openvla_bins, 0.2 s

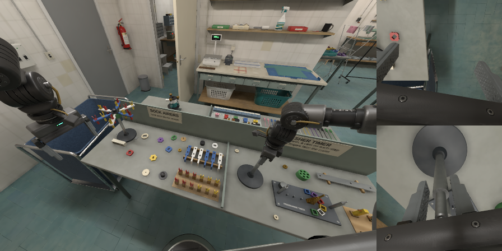R 378 175 644, 1 73 68, 59 -55 59, 31. L -391 65 444, 0 73 68, -51 59 -63, 110. Base. Camera 1622, 0 -73 -69

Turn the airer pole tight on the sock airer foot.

128 128 128 128 63 67 73 128 128 128 128 128 128 255 128 128 128
